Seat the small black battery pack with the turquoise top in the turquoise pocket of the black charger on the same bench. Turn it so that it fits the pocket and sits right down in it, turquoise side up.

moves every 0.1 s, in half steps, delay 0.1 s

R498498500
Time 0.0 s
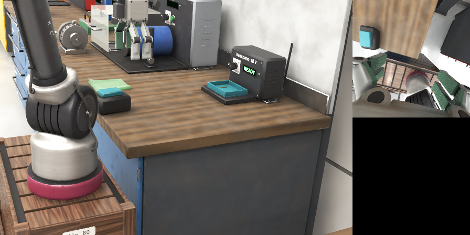C521 R475577549500600501542500409112

R494500510
R488502524500498500500
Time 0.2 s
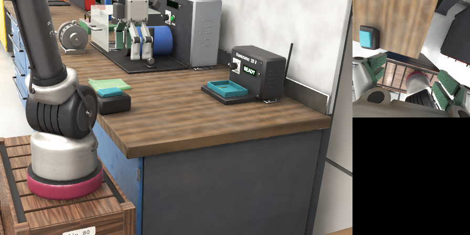C521 R475577549500600501542501409112

R478510550
R470516574500496500500
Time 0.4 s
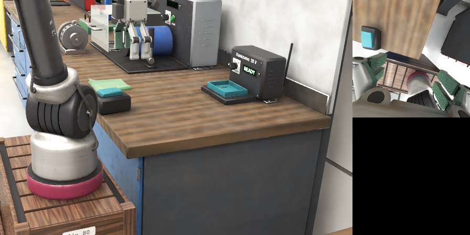C521 R474578552500600501543500410112

R462524594500494500500
R458530604500494500500
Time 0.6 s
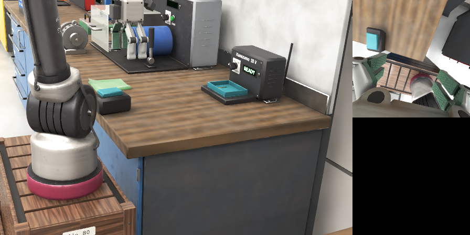C521 R470580563501600500545500411112

R456536606500494500500
R458540606502494500500
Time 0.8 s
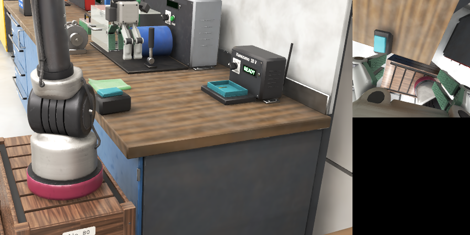C521 R466584573501600499546499411112

R458546604502494502500
R460554600502494502500
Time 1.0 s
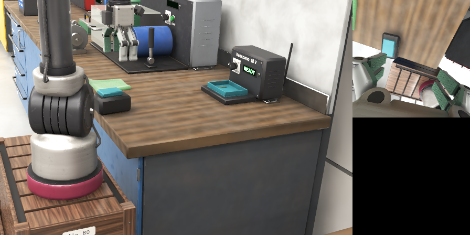C521 R462588583501600499548499412112

R464564592
R468570580502494500500
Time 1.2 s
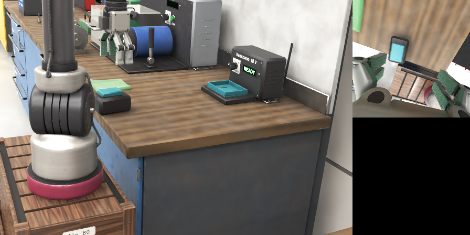C521 R459593591500600499550499413112

R474572560
R482568540502496500500
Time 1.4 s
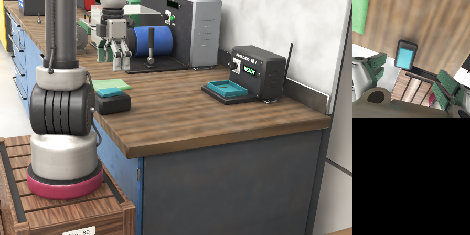C521 R455602600501600499551499414112

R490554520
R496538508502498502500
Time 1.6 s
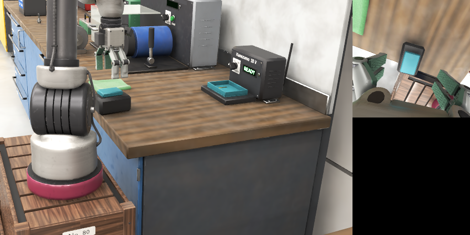C521 R454608602501600499552499415112

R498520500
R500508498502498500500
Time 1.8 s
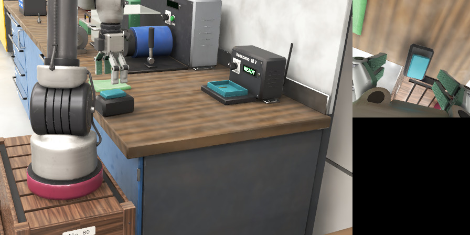C521 R454611603500600499552499415112

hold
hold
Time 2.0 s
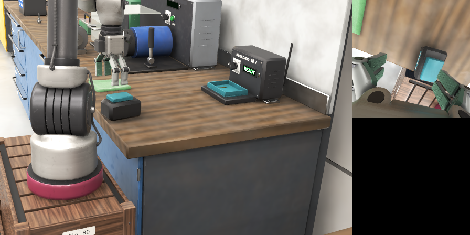C521 R454611602500600500553500415112

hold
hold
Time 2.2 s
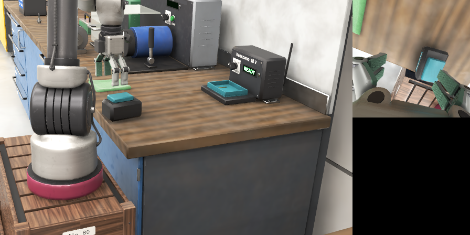C521 R454611602500600500553500415112

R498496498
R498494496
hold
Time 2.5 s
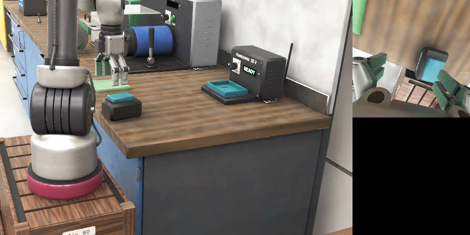C521 R454611602500600500553500415112

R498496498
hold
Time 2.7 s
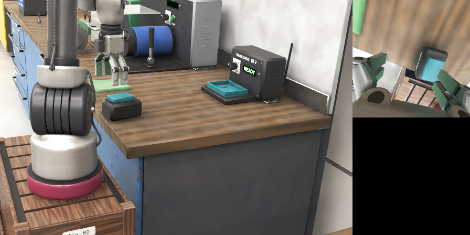C521 R454611602500600500553500415112

hold
R500498496
R506500490
R514504478
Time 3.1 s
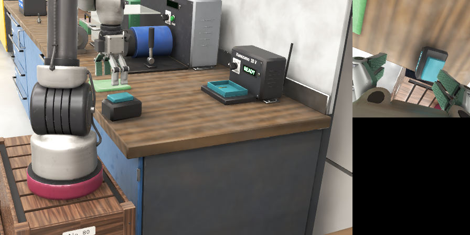C521 R454611602500600500553500415112

R528510462500498500500
R540518448
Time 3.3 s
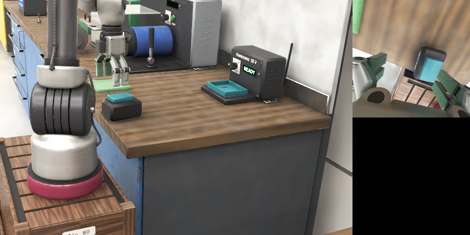C521 R456612601500600500553500415112

R540534448502498500500
R532548456502498500500
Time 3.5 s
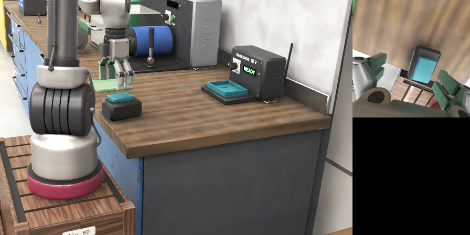C521 R461614594500600500554500416112

R518554474
R506550490
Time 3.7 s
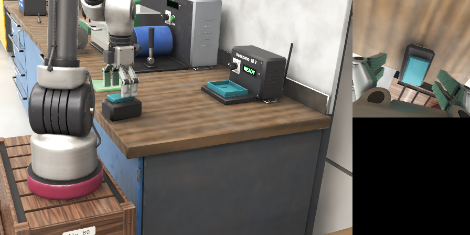C521 R463618591499600501554501416112

R498538498
R498524500
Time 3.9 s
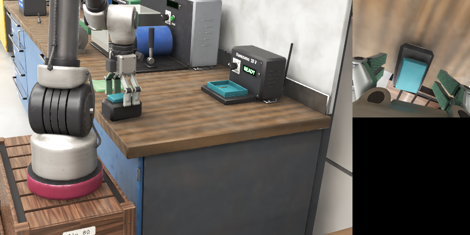C521 R464624590499600501555501416112

R498510498
R498502498500498500500
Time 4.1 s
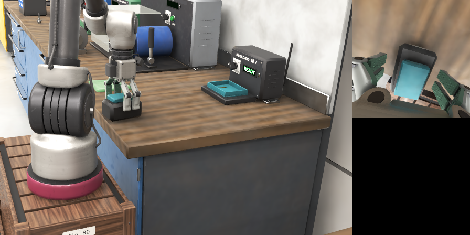C521 R464627590500600500555500416112

hold
hold
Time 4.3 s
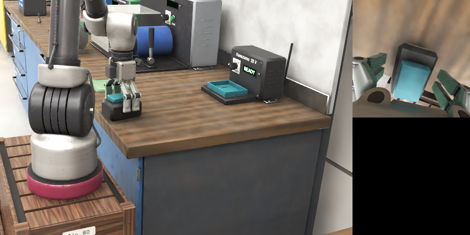C521 R464628590500600500555500417112

hold
R500496500500500500460
R500496500500500500460
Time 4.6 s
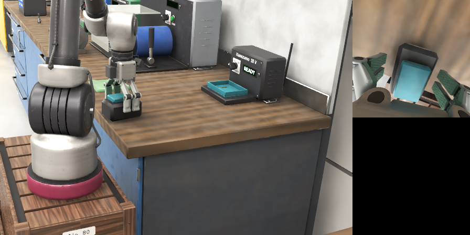C521 R464627590500600500555500417112

R498498498500500500460
hold
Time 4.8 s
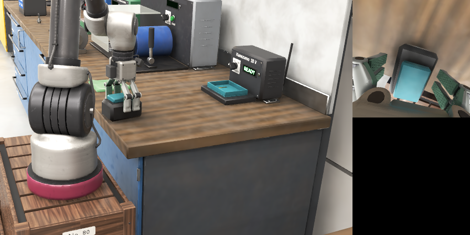C521 R464627590500600500555500417096

R498498498500500500460
R500498500500500500460
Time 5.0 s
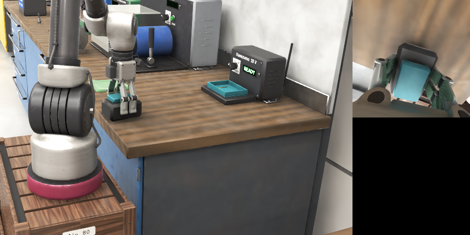C521 R464627590499600500555501417074

R500498500500500498490
R500498500500500498490
R500490500500500500490
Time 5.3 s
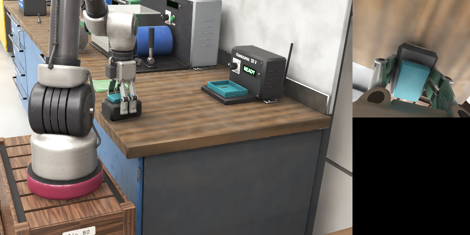C521 R464627590500600500556500417074

R500476500
R508452506500494500500
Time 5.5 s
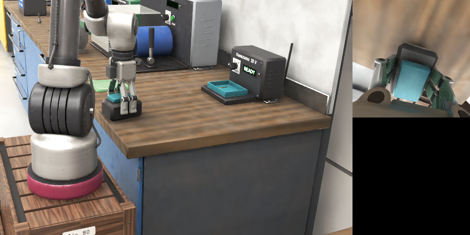C521 R464627590499600500555500417074

R522432516500482498500
R540420530500472500500
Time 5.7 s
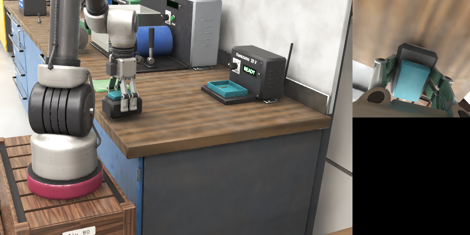C521 R465622591500600500558500418074

R554426542500464500500
R568438552500460500500
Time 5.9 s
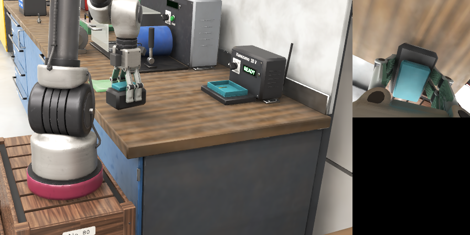C521 R470615594499600500566500425074

R576454556500460500500
R578464558502460500500
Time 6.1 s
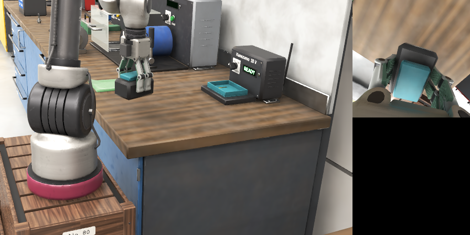C521 R477610600499600500576500435074

R580474560502460498500
R582478560502460498500
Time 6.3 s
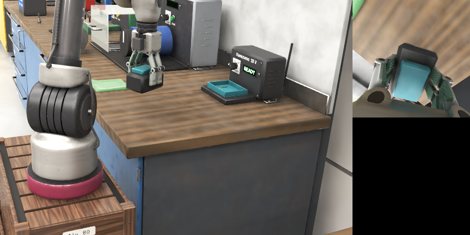C521 R485607606499600500585501447074

R582484560500462498500
R582486560502462500500
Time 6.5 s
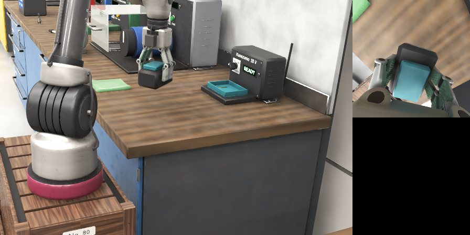C521 R491606611499600500590500456074

R582492560502460500500
R584494560502460498500
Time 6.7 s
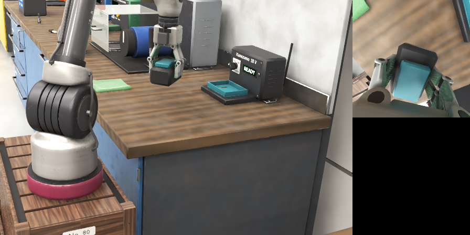C521 R501605619499600500596501471074

R584496558502460498500
R584498558502460498500
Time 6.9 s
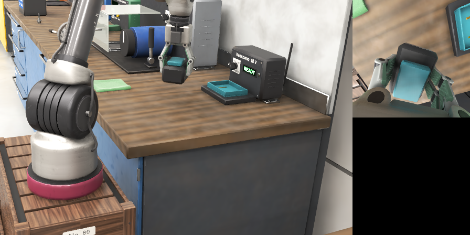C521 R510605625500600500599500485074

R584502558500460500500
R582504558500462500500
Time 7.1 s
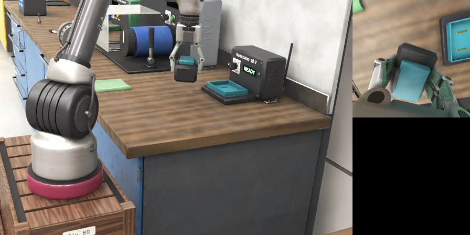C521 R516605630499600500600501496074

R584506556502462498500
R582508552502462498500
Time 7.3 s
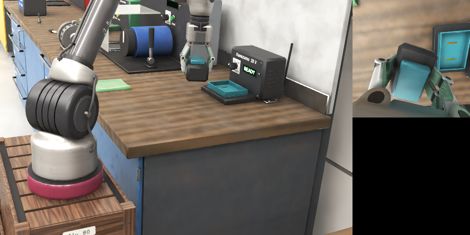C521 R525606636499600499600501510074

R580510548502462498500
R570510542502468500500
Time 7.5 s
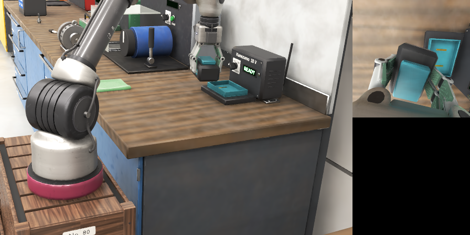C521 R535608643500600499597501526074

R560508534502474500500
R546506524502484500500
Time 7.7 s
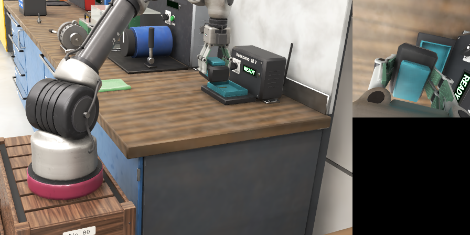C521 R542610647499600500593501536074

R532504514
R518500506500498498500
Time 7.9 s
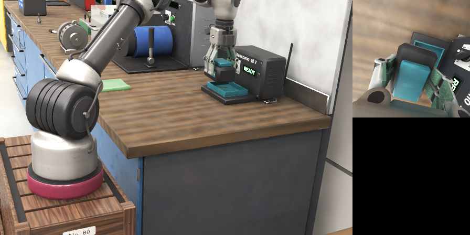C521 R546611650499600500591501541074

R506496502
hold
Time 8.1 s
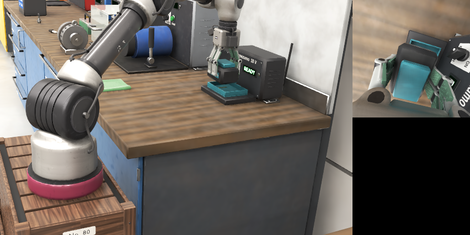C521 R548612650500600500591500541074

hold
hold
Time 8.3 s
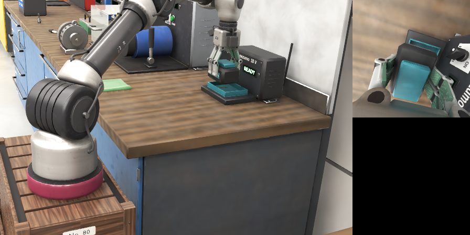C521 R548612651500600500591500542074

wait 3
R498490498
hold
hold
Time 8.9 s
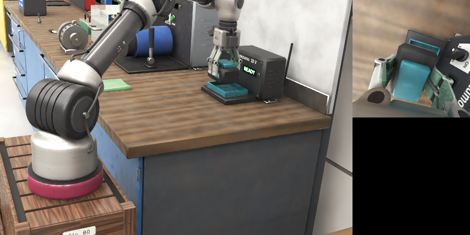C521 R548611651500600500591500542074

hold
R506496502502500500500
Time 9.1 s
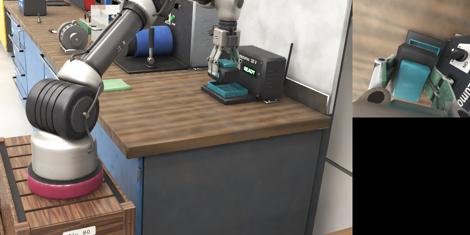C521 R548611651500600500591500542074

R512500506
R520508508502500500500
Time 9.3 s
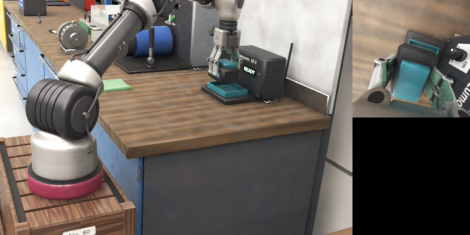C521 R550612652500600500591500542074

R518516510502500500500
R514524508
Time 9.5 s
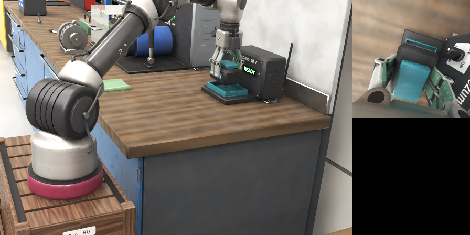C521 R552614653500600501591500542074

R508528504502500500500
R504524498
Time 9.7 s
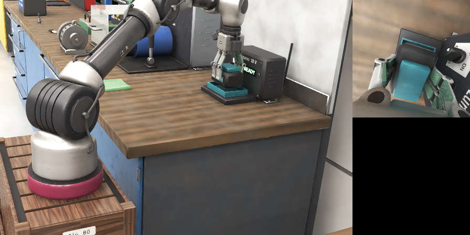C521 R553618654500600501591500542074

R500520496
R498512498
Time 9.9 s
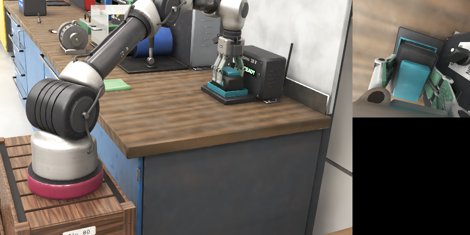C521 R553620654500600502591500542074

R498504498
R500502498
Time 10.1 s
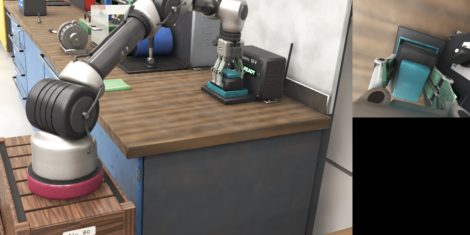C521 R553621654500600501591499542074

hold
hold
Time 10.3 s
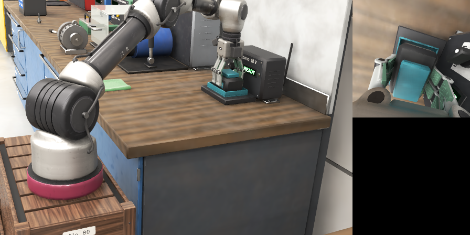C521 R553621654500600501591499542074

R498504498502500500512
R498502498
hold
R500500498
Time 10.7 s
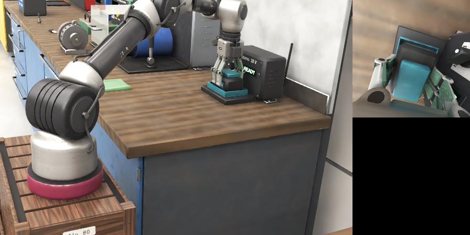C521 R553621654501600501591499542074

R500498498
R498492498
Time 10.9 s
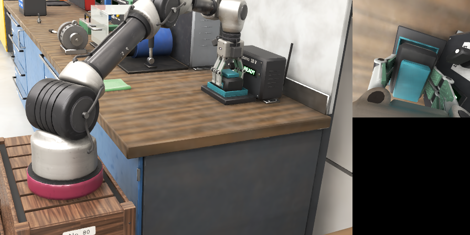C521 R553622654500600501591499542087

R498484496
R498476496
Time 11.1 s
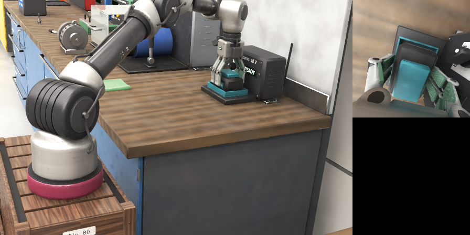C521 R553621654500600501591499542086

R498460496
R498444498
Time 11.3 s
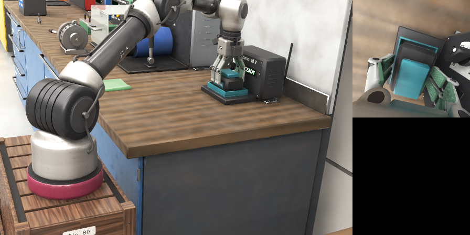C521 R553619654500600502591499542086

R496422496
R492412494
